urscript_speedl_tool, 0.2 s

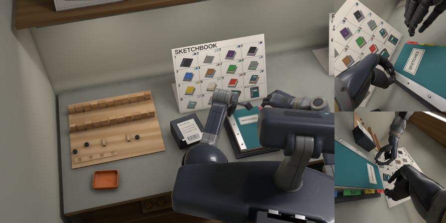R 377 1325 1095, -31 83 46, -86 -45 24, 9, tips 15 30 124, 15 64 126, 6 44 74, -10 40 66, -21 39 60. L 222 1351 1097, 0 100 0, -40 0 -92, 12, tips 16 -33 124, 24 -61 125, 6 -60 124, -10 -43 56, -22 -42 51. Base. Camera 1422, -3 77 63, 100 4 0

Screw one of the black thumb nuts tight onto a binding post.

speedl(in_tool([0.000, 0.000, 0.000, 0.00, 0.00, 0.00]), a=5) # right
rq_move(231) # right
set_thumb([0.000, 0.000, 0.000]) # right
set_index([0.000, 0.000, 0.000]) # right
set_middle([0.000, 0.000, 0.000]) # right
set_ring([0.000, 0.000, 0.000]) # right
set_little([0.000, 0.000, 0.000]) # right
speedl(in_tool([-0.003, 0.002, 0.005, 0.00, 0.00, 0.00]), a=5) # left
rq_move(255) # left
set_thumb([0.000, 0.000, 0.000]) # left
set_index([0.000, 0.000, 0.000]) # left
set_middle([0.000, 0.000, 0.000]) # left
set_ring([0.000, 0.000, 0.000]) # left
set_little([0.000, 0.000, 0.000]) # left
set_base([0.000, 0.000, 0.00])
